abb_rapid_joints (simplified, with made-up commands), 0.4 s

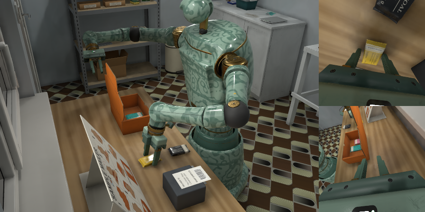R joints 95 58 -73 78 -73 90 -99, 595 -254 190, 5 81 -58, 100 -5 3, 30. L joints 99 61 -98 113 -135 86 -140, 524 298 17, 21 3 -98, -15 99 0, 61. Torso joints 192. Base. Camera 858 1191 827, -33 -79 -51, -92 39 -1
T_ROB_R: MoveAbsJ [94.9,57.8,-73.2,78.5,-73.1,89.9,-99.0], v10, fine, tool0;
T_ROB_R: g_MoveTo 29.6;
T_ROB_L: MoveAbsJ [98.8,61.0,-98.4,113.5,-135.3,86.5,-140.0], v10, fine, tool0;
T_ROB_L: g_MoveTo 60.9;
Set_torso [192.0];
Set_base [0.0,0.0,0.0];

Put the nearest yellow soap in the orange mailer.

T_ROB_R: MoveAbsJ [94.9,57.7,-73.2,78.4,-73.2,89.9,-99.0], v10, fine, tool0;
T_ROB_L: MoveAbsJ [98.9,61.0,-98.4,113.3,-135.2,86.6,-140.2], v10, fine, tool0;
T_ROB_L: g_MoveTo 41.9;
Set_base [0.0,-0.1,0.0];
